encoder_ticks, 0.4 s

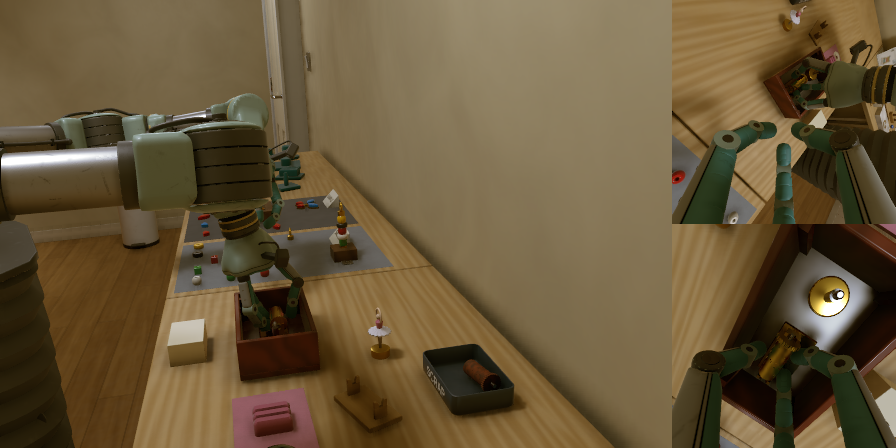R joints 90 20 -103 97 -133 95 70, 532 -75 42, 19 -8 -98, -93 32 -20, 28, tips 0 -31 147, 13 10 145, -17 10 144. L joints 82 24 -73 54 -98 109 -115, 593 87 158, -23 -63 -74, -25 -70 67, 20, tips 0 18 147, 16 -9 146, -16 -9 147. Torso joints 326. Camera 186 -919 453, 47 84 -28, 86 -51 -6
3067,2274,874,3150,538,3127,2849,28,0,-31,147,13,10,145,-17,10,144,2981,2322,1220,2660,939,3288,744,20,0,18,147,16,-9,146,-16,-9,147,326

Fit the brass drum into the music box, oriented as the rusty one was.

3087,2274,880,3164,550,3143,2848,47,0,-27,146,31,17,146,-28,16,148,2982,2321,1220,2659,939,3288,744,21,0,18,146,16,-9,146,-16,-10,147,326
